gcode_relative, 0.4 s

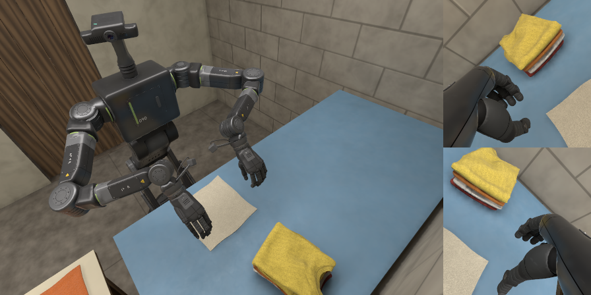R 544 -120 972, 4 1 -100, 100 9 4, 78, tips 15 0 124, 21 91 126, 4 96 125, -13 97 122, -27 90 109. L 543 127 972, 4 0 -100, -100 9 -4, 29, tips 15 -25 125, 21 -69 125, 4 -69 125, -12 -70 121, -28 -72 109. Base. Camera 957 -282 1712, -59 42 -69, 65 75 -9

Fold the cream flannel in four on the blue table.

T1 G91 G1 X8.3 Y5.1 Z-34.8 A0.0 B0.3 C-2.3 S53.9
T1 M100 (thumb) -0.8 4.9 0.2
T1 M100 (index) 0.0 -15.7 -0.1
T1 M100 (middle) 0.0 -15.7 0.0
T1 M100 (ring) 0.0 -15.2 0.0
T1 M100 (little) 0.0 -13.8 -0.7
T2 G91 G1 X8.4 Y-4.1 Z-34.4 A-0.2 B0.0 C2.6 S28.9
